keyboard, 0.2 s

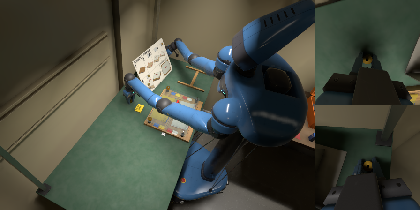R 136 1069 1541, -59 80 7, 11 0 99, 28. L -107 1075 953, 0 100 0, 70 0 71, 28. Base. Camera 1069, 7 75 65, 100 -9 0

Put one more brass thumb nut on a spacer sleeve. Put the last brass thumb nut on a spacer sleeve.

R> d3 r15 x28 L> r16 x28
